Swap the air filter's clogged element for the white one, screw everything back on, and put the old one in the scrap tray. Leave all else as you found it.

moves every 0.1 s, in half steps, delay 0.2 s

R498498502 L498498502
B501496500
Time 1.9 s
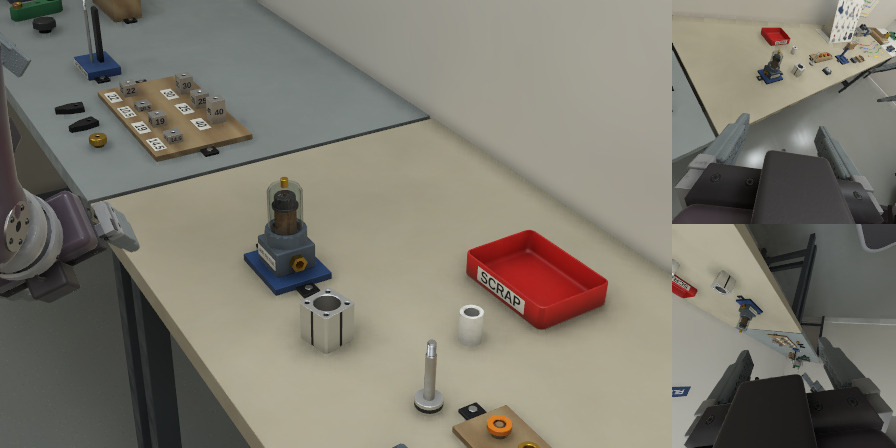C530 R441627454508565576410537478094e435520411 L399620549577556468476479405094e352519566

B505487500
L500500498 B510475500
B515464500
B519454500
B522447500
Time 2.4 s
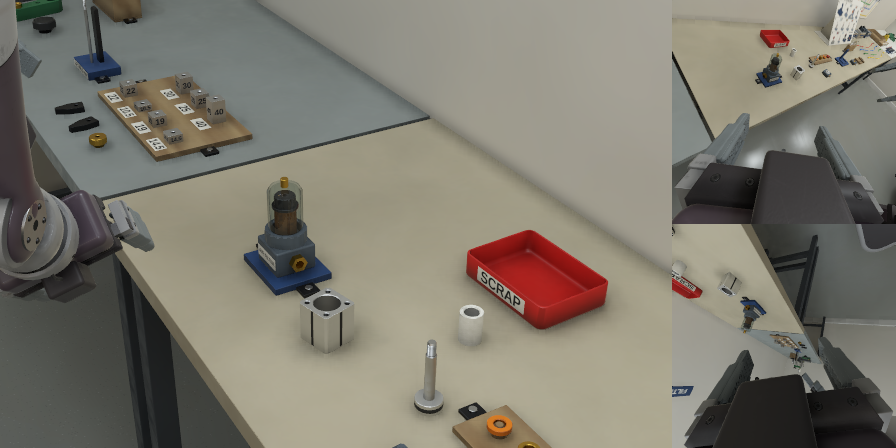C530 R447626452509565576410537478094e441520409 L405620547577555468476479405094e358519564

B523444500
B523443500
B522445500
B520450500
B517458500
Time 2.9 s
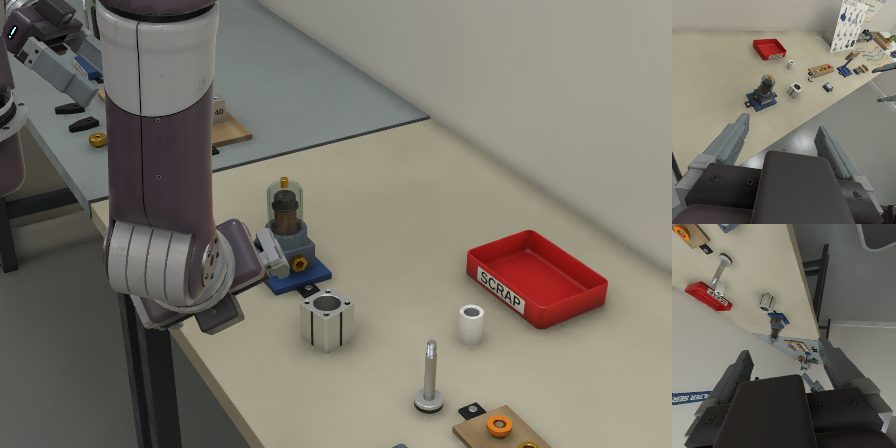C530 R479627442508565576409537478094e470520399 L437620536576556468476479405094e387519554

B513468500
L491498502 B509479500
hold
hold
hold
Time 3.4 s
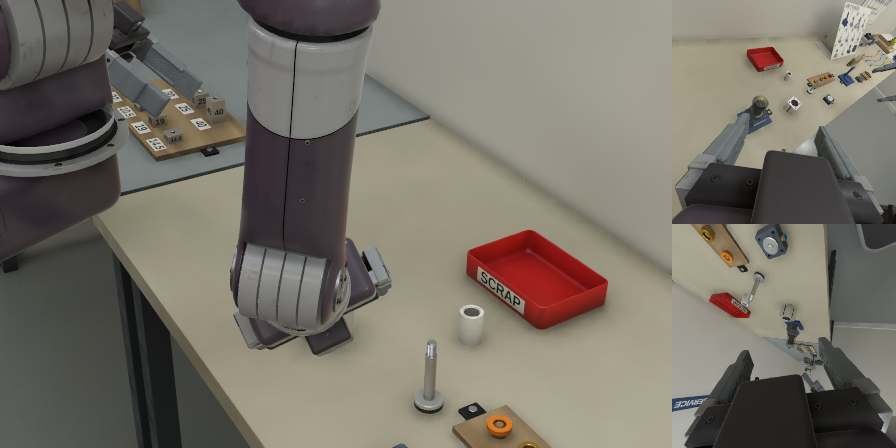C530 R498627436508565576409537478094e491520392 L456620530576556468476479405094e408519548

R496498499
hold
hold
hold
hold
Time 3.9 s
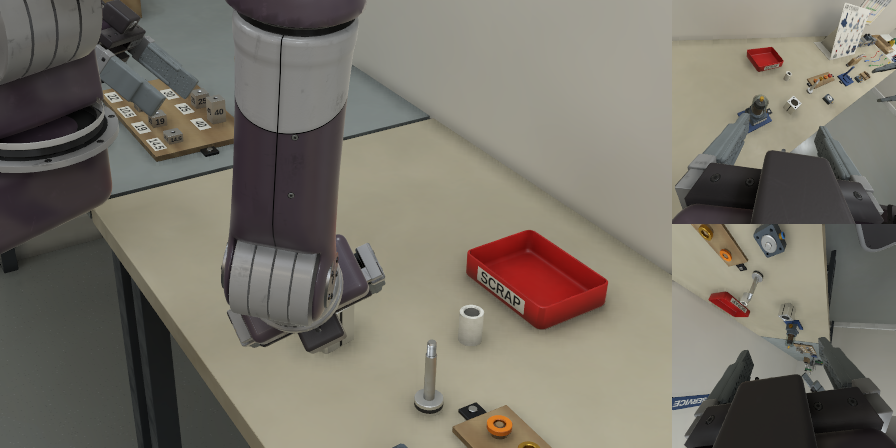C530 R497627436508565576410537478094e491520392 L455620531577556468476479405094e408519548

hold
R496502511498496510500 L500504520510496500500
R497506522493492523500 L507510542520492502497
R501510533486490536500 L515516566530486504500
R503512546478488546500 L512520588539482508496
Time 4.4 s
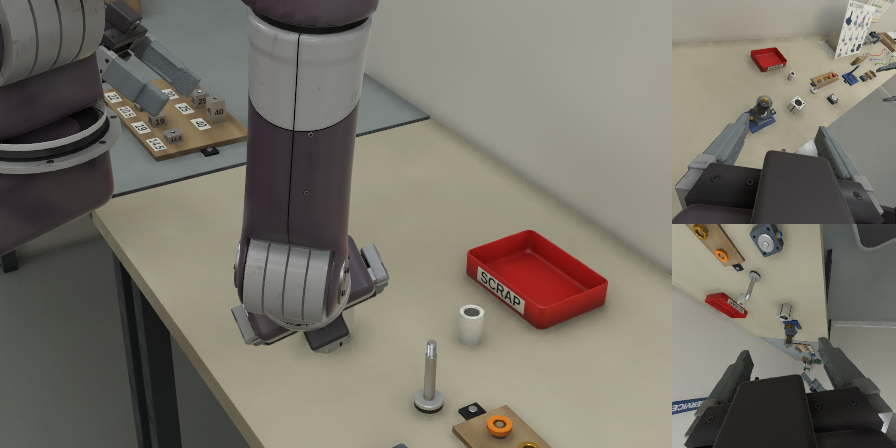C530 R496627437503566575408532476094e493520394 L455621533577558472478483404094e408519547

R507512557467488550500 L503524611550480515500
R509510565455490550500 L490526627558478524495
R511508572445494539500 L473524629562482536500
R517504577441498526500 L459524616560490545493
R518502588442504512500 L453522588554508556500
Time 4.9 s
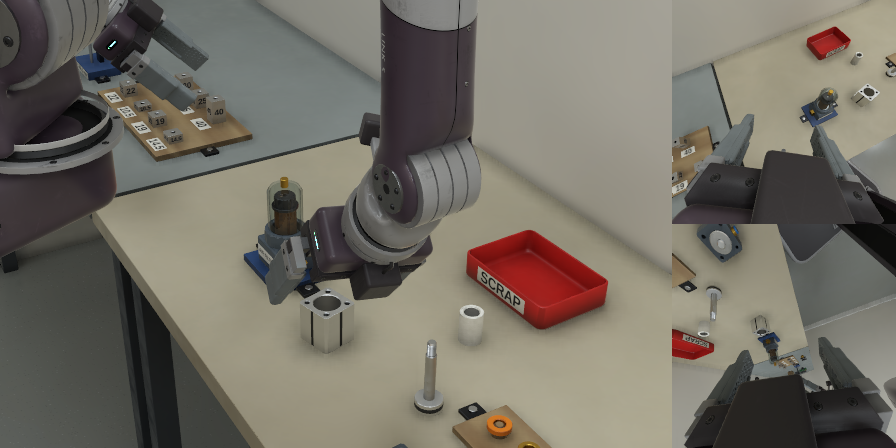C530 R499631451465579550408481465094e507517420 L456628561568572512492524403082e408518545

R518502598443506500500 L452522555544526564494
R514504609449508489500 L466520517530550563500
R506504616459512481500 L476520487514564558495
R495506620470514475500 L475518462494548548500
R485508619479514473500 L473516451478520536496
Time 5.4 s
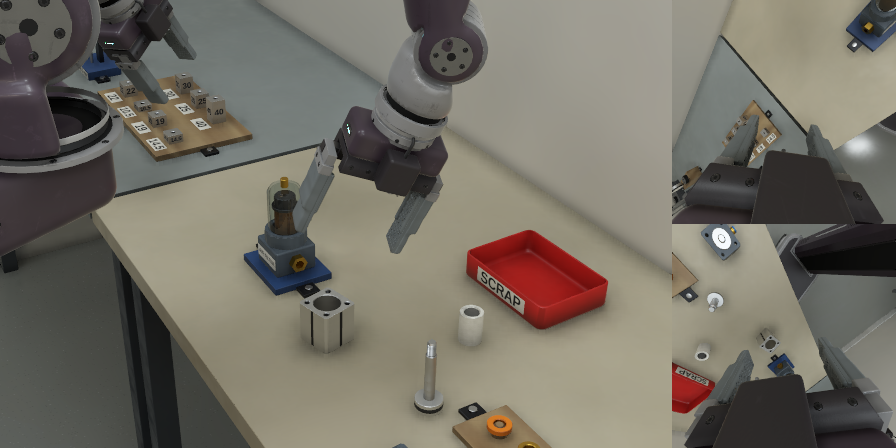C530 R504633477463593506408465484094e504514461 L446634576534589531449545426064e410517541

R475510619487514473500 L491506467483508521500
R467512616495514474500 L512494492494504507500
R458514614501514478500 L514492501
R449514608504512480500
R448512591506512483500 L500498498500500498500
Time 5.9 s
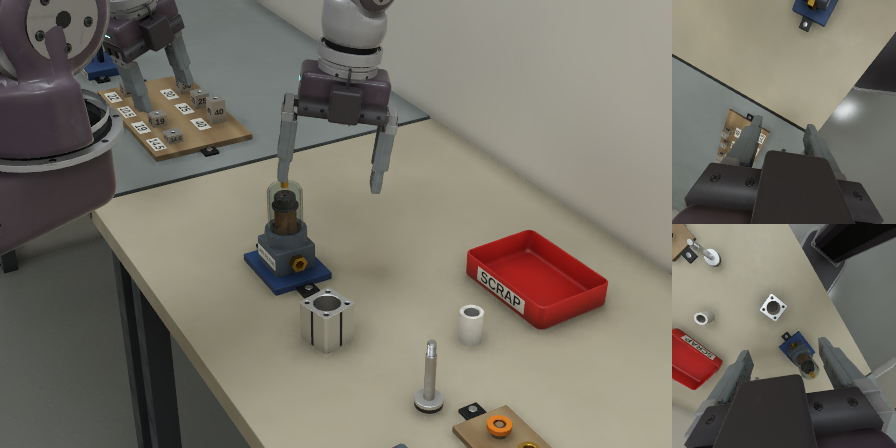C530 R499636510487599494401487499094e487516488 L445636569517597516429524434060e413517540

R452508574507510487500
R461506551508508491500
R472504535507506495500
R485502515
R495500503
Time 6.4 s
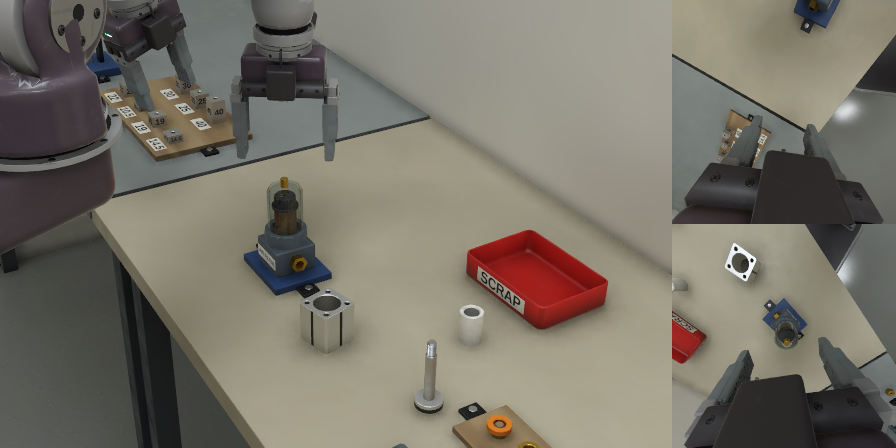C530 R487639531500600499400500507094e472520501 L445636570518597516429524434060e413517540

R500498498500500500500
hold
R498498498
hold
hold
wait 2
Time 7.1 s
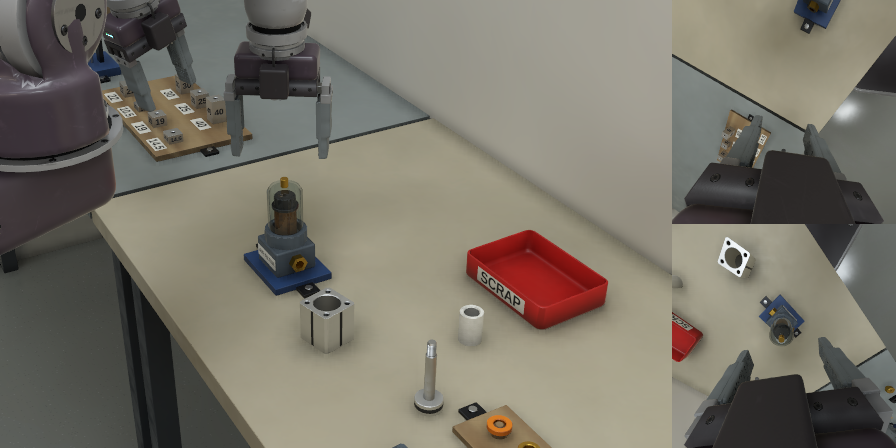C530 R486639533500600500400500508094e471520502 L445636570518597517429524434060e413517540

hold
R499498496 L499496496
hold
L498498498
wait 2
R500506498500500500497
R500518498500500500488
R503536496
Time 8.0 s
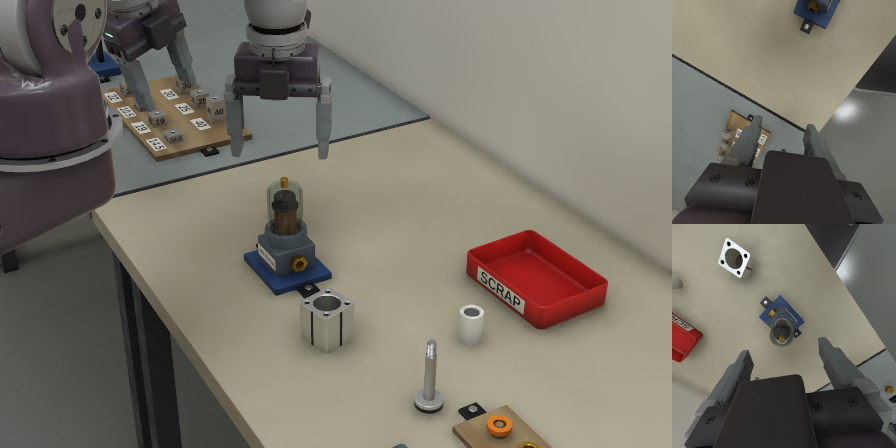C530 R486639532500600500400500508094e471520502 L445636569518597517429524434060e413517540

R503550495500500498490
R503558495
R503562496502500500491
R501558496
R498550498500500500497
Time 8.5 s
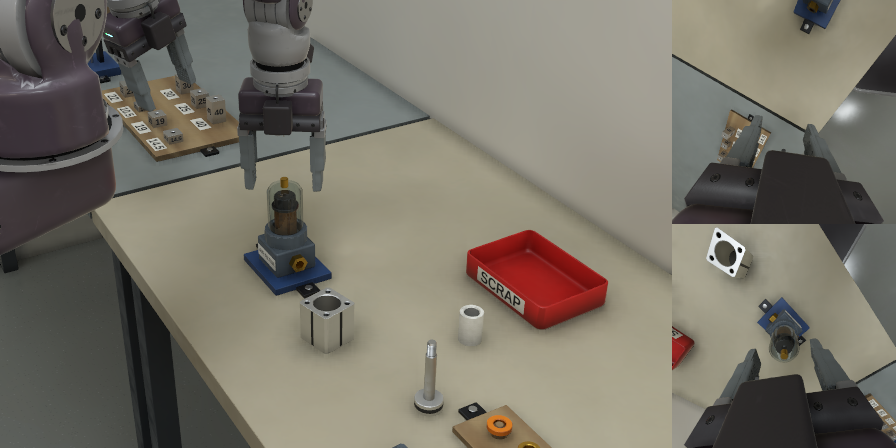C530 R486652532500600499400500508063e473529505 L445636569518597517429524434060e413517540

R498538498500500498500
R498522498
R498508498
hold
hold
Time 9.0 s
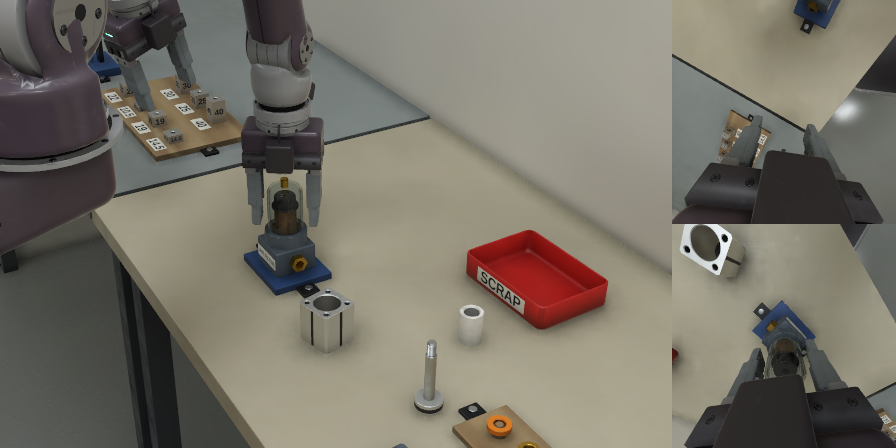C530 R486662532500600499400500508060e475540508 L445636569518597517429524434060e413517540

R500498498500500500460
R500500500500500500460
R500500500500500500460
R500500500500500500490
R500500500500500500490
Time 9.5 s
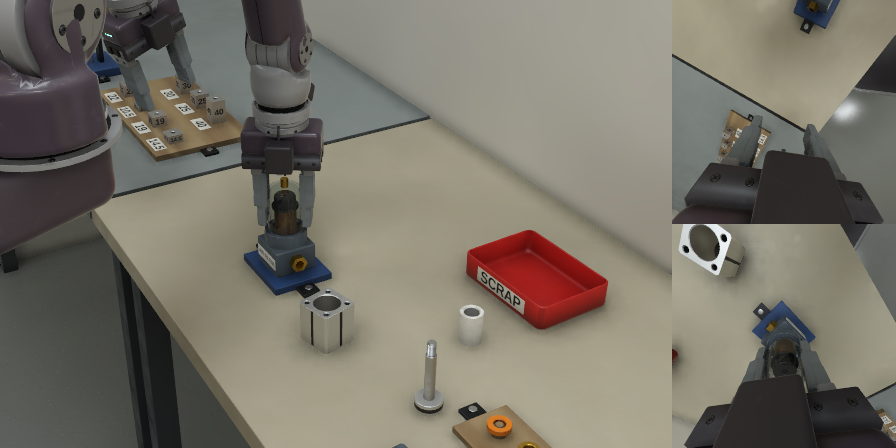C530 R486662532500600499400500508044e475540509 L445636569518597517429525434060e413517540

R500500498500500500490
hold
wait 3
R500498500500456500500
R500498500500410500500
R500498500500390500500
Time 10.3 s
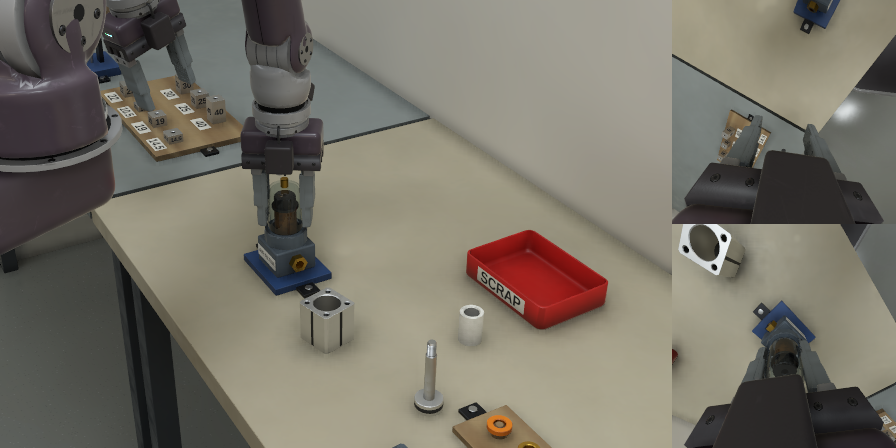C530 R486662532500600500400500508044e475540509 L445636569518597517429524434060e413517540

R500498500500390500500
R500498498500392500500
R498498498500392500500
R498498498500390500500
R498498498500390500500
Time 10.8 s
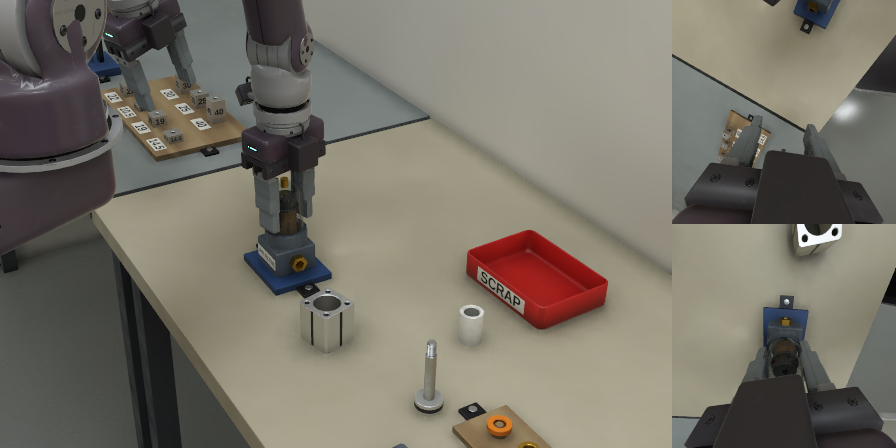C530 R487662532500600500434500425044e475540508 L445636569518597517429524434060e413517540

R498498498500390500500
R498498498500392500500
R499498496500394500500
R499498496500392500500
R499498496500390500500
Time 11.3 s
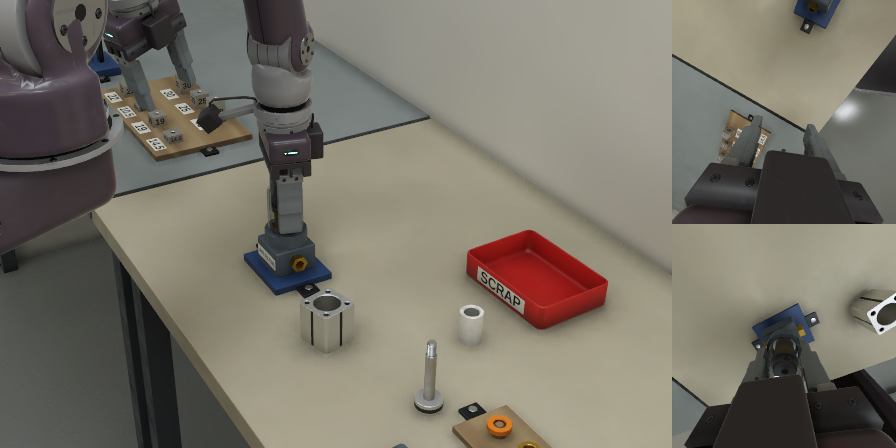C530 R487662532500600500530500405044e475540508 L445636569518597517429524434060e413516540

R499498496500392500500
R499498496500392498500
R499498494500390498500
R501498494500390498500
R501498494500390498500
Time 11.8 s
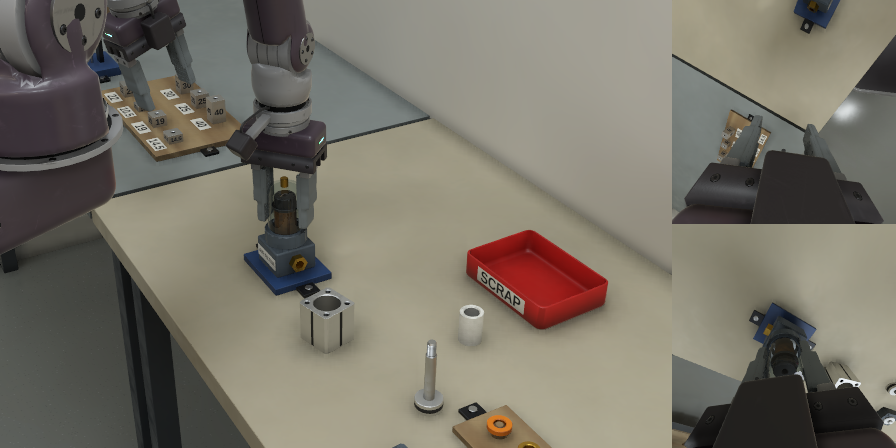C530 R486662532500600500597500475044e475540508 L445636570518597516429524434060e413516540

R501498494500392498500
R501498494500392498500
R503498495500392498500
R503498495500392498500
R503498496500392498500
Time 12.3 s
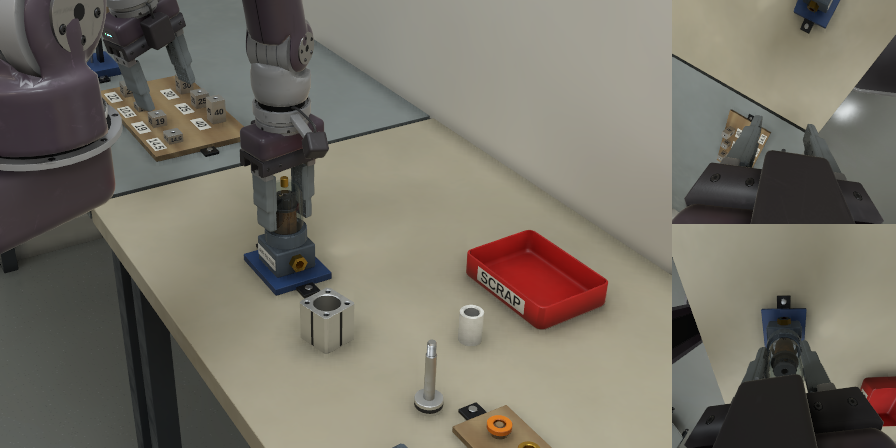C530 R486662532500600500571500570044e474540508 L445636570518597516429524434060e413516540

R503498496500392498500
R503498496500390498500
R503498496500392498500
R503498496500392500500
R502498498500400500500
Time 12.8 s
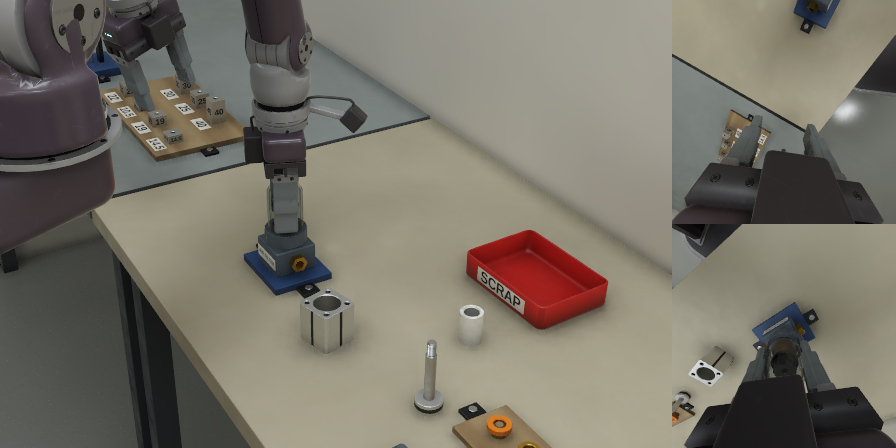C530 R486662532500600499478501598044e474540508 L445636569518597516429524434060e413517540

R502498498502436500500
hold
hold
hold
R502500498502500500514
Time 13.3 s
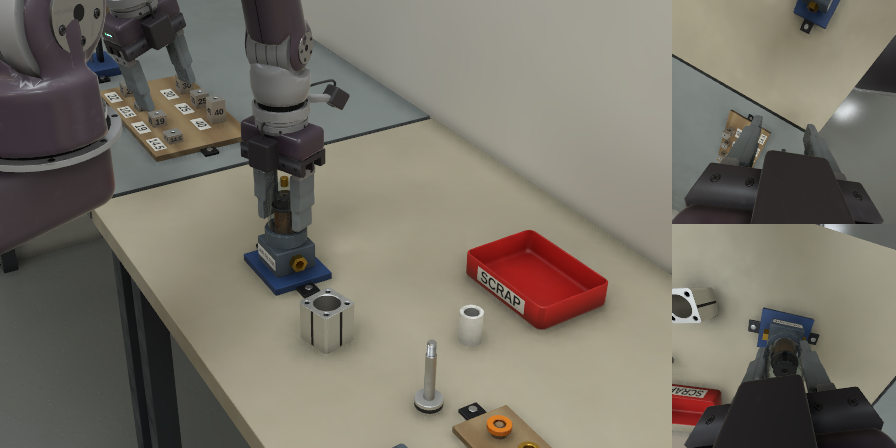C530 R486662532500600499421501561044e474540508 L445636569518597516429524434060e413517540

hold
hold
hold
R498496500500526500500
R498496500500570500500
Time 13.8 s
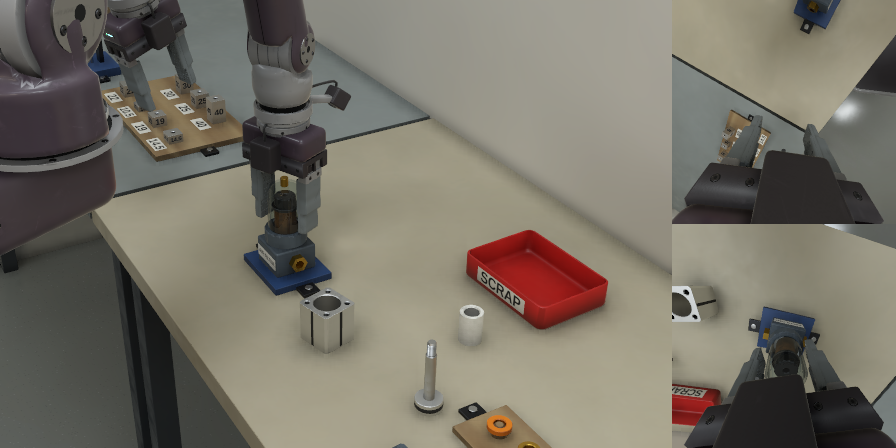C530 R487662532500600500421500561058e475540508 L445636569518597517429524434060e413517540

R498498498500600500500
R498500498500610500500
R500498498500612500500
R500498498500612500500
R498498498500610500500
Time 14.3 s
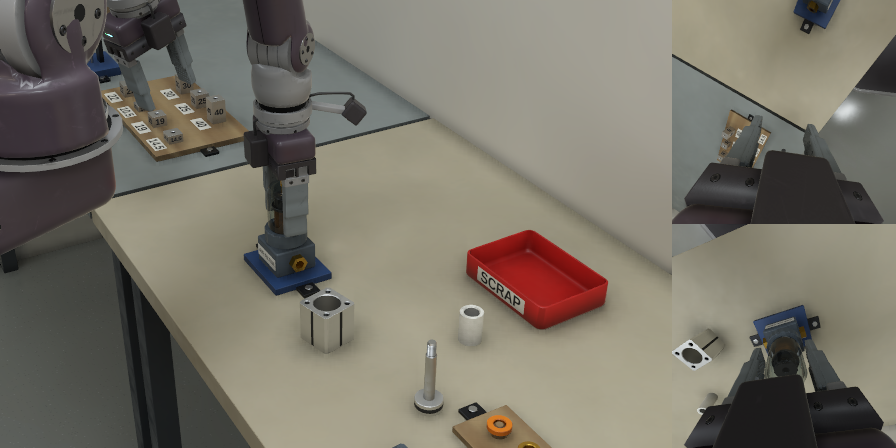C530 R486662532500600500473500596058e475540508 L445636569518597517429524434060e413517540

R498498500500610500500
R498498500500610500500
R498498498500610500500
R500498498500612500500
R500498498500612500500
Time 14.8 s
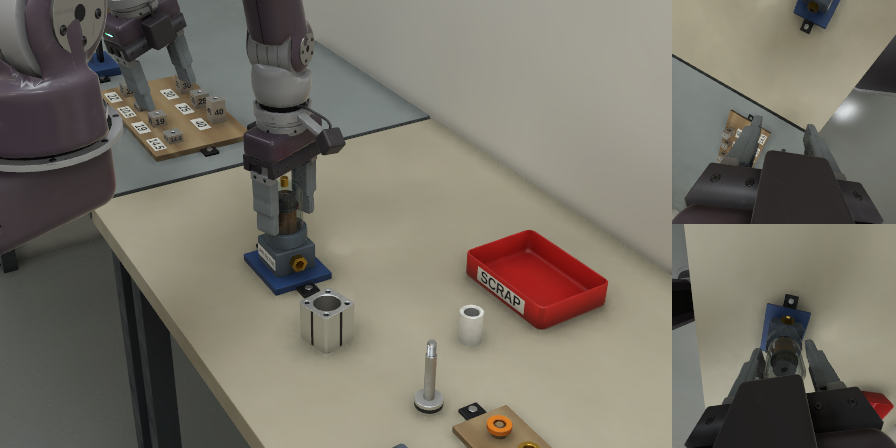C530 R486662532500600500570500572058e474540508 L445636569518597517429524434060e413517540

R498498498500610500500
R498498498500610500500
R498500498500612500500
R498500498500612500500
R498498498500610500500
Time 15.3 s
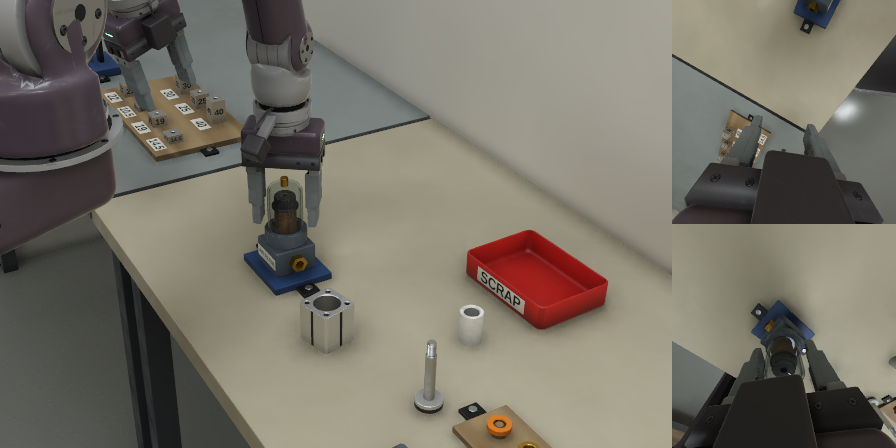C530 R487662532500600500597500475058e474540507 L445636569518597517429524434060e413517540

R498498498502612500500
R500498498502612500500
R500498498500610500500
R498498500500610500500
R498498500500612500500
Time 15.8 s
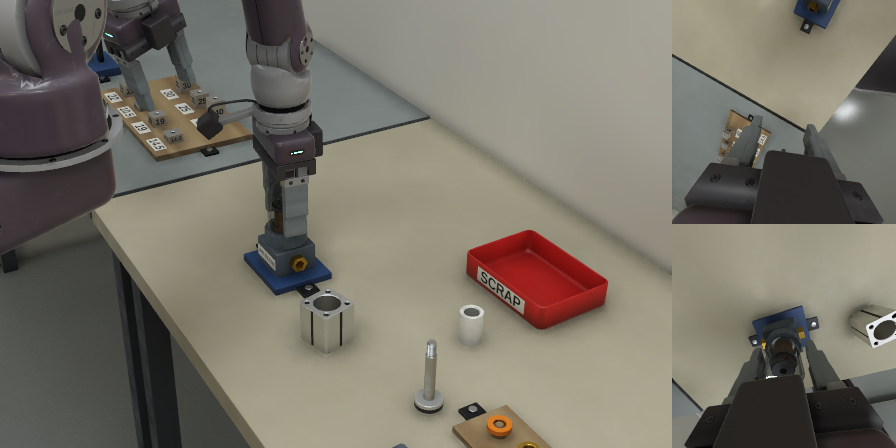C530 R487662532500600500527500404058e474540507 L445636569518597517429524434060e413517540

R498498500502612500500
R498498498502612500500
R500498498500612500500
R500498498500610500500
R498498498500586500500
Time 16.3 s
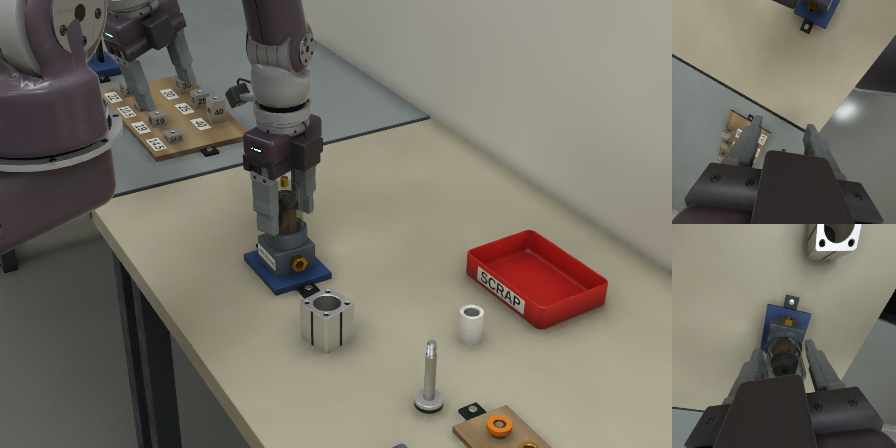C530 R486662532500600500430500428058e474540507 L445636569518597517429524434060e413517540

R498498498500542500500
hold
hold
R498498498500498500460
R498498498500498500460
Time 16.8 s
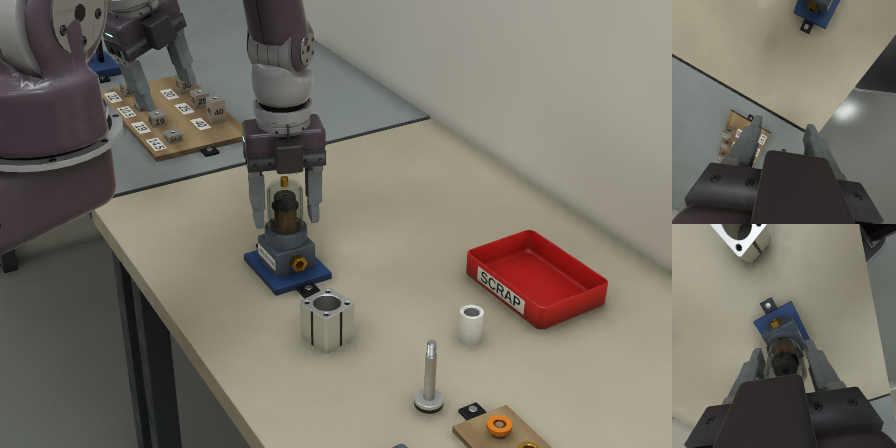C530 R487662532500600500402500481058e474540507 L445636569518597517429524434060e413517540

R500498500500500498460
R500498500500500500490
R500498500500474500490
R500498500500430498490
R500498500500400500500
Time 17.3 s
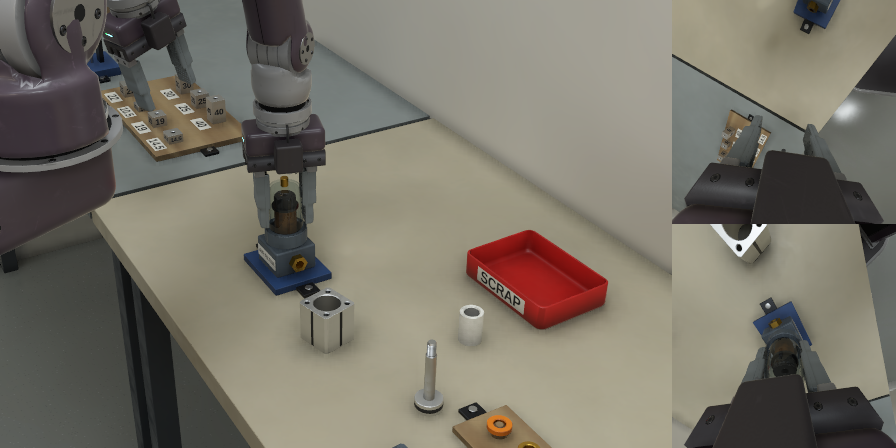C530 R486662532500600499402500480044e474540507 L445636569518597517429524434060e413517540

R500498500500390500500
R500498498500390500500
R498498498500390500500
R498498498500390500500
R498498498500388500500
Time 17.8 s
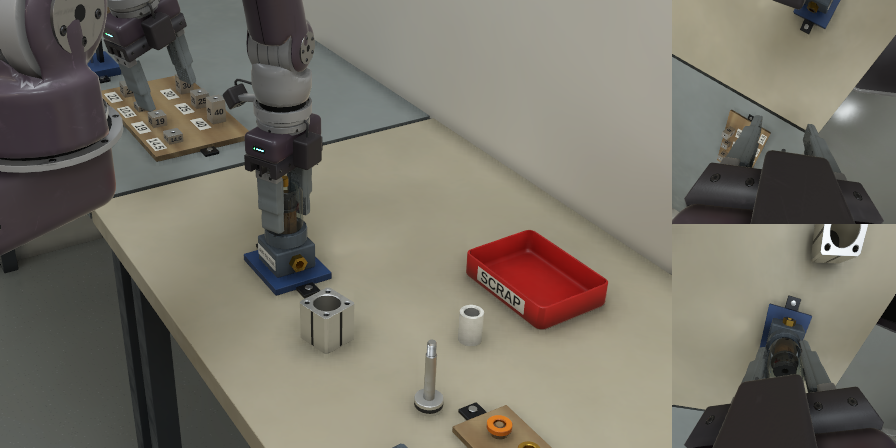C530 R487662532500600499451500413044e474540507 L445636569518597517429524434060e413517540

R498498498500390500500
R498498498500390500500
R499498496500388500500
R499498496500388500500
R499498496500390500500
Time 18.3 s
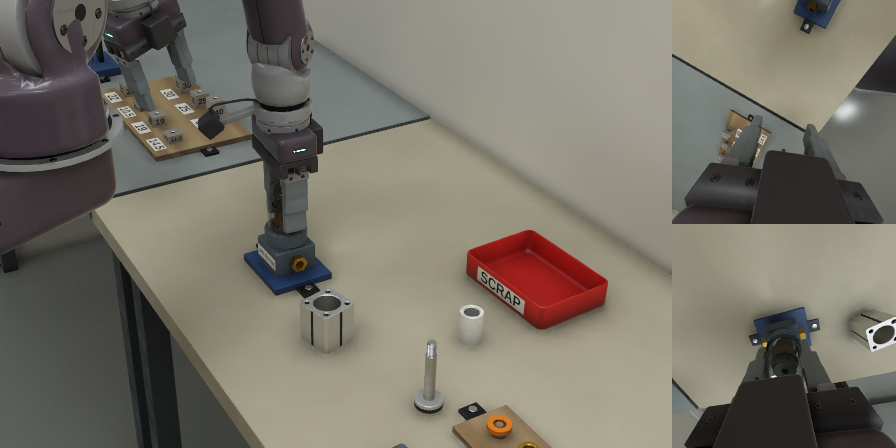C530 R487662532500600500551500414044e474540507 L445636569518597516429524434060e413517540

R499498496500390500500
R499498494500388500500
R499498494500388500500
R501498494500390500500
R501498494500390500500
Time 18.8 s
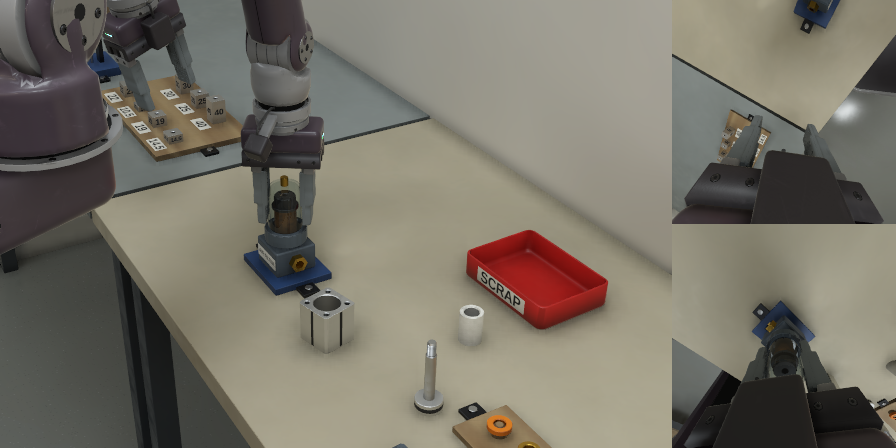C530 R486662532500600500600500501044e474540507 L445636570518597516429524434060e413516540

R501498494500388500500
R501498494500390500500
R503498495500390500500
R503498495500388500500
R503498496500388498500
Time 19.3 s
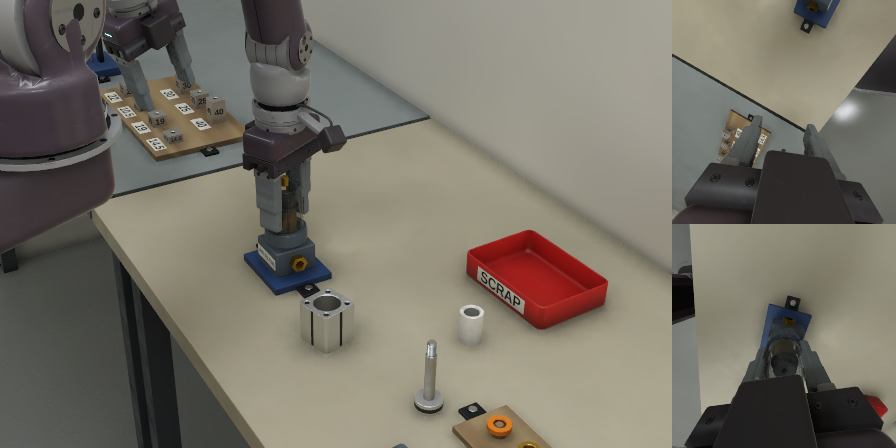C530 R486662532500600500550500587044e474540507 L445636570518597516429524434060e413517540

R503498496500388498500
R503498496500390498500
R503498496500388498500
R502498498500414498500
R502498498500458498500
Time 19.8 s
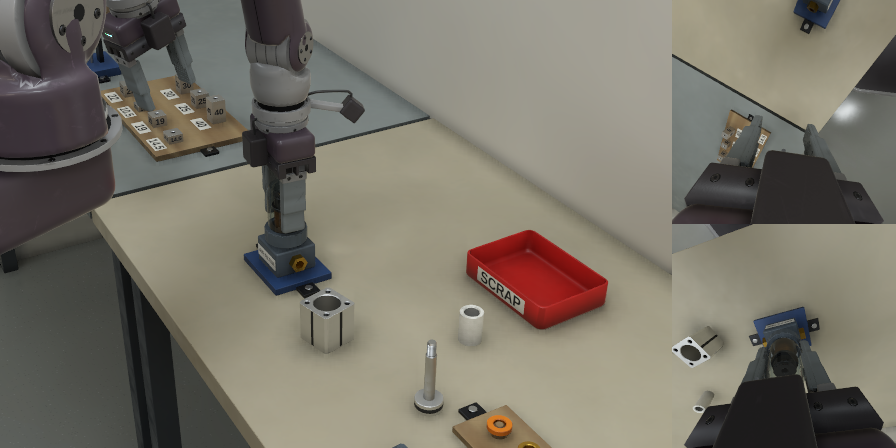C530 R486662532500600500450500587044e474540507 L445636569518597516429524434060e413517540

hold
hold
R502498498500500498513
hold
hold
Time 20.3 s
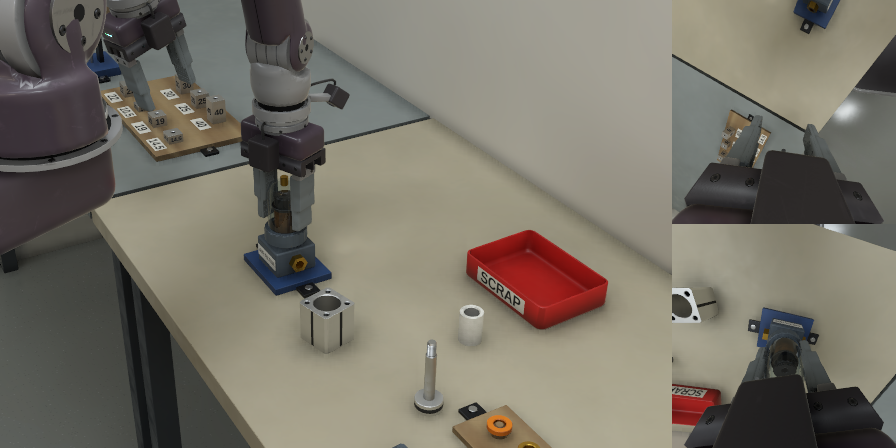C530 R486662532500600500421500561044e474540506 L445636569518597517429524434060e413517540

hold
R498498498500508500500
R498498498500546500500
R500498498500588500500
R500498498500608500500
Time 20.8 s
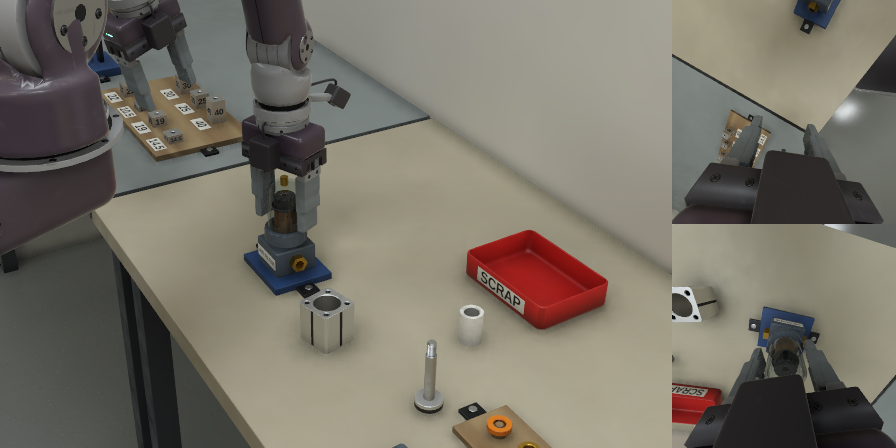C530 R487662532500600500422500562057e474540506 L445636569518597517429524434060e413517540

R498498498500612500500
R498498500500612500500
R498498500500612500500
R498500498500610500500
R498500498500612500500
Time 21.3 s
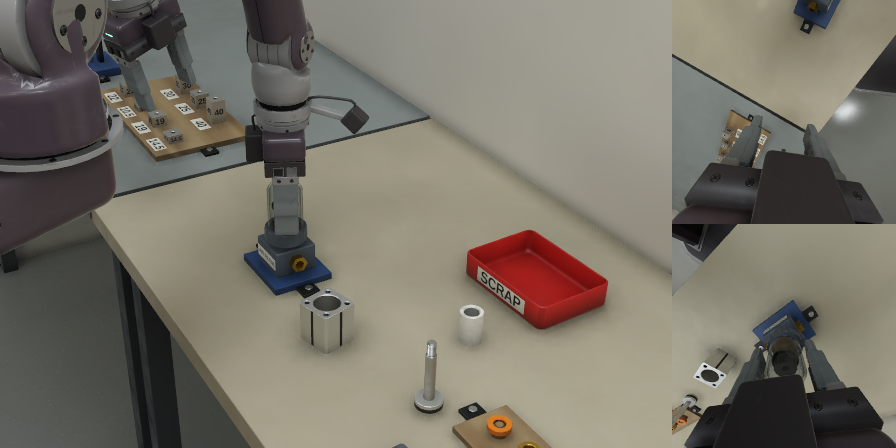C530 R487662532500600500505500600057e474540506 L445636569518597517429524434060e413517540

R500498498500610500500
R500498498500612500500
R498498498500612500500
R498498500500610500500
R498498500500610500500
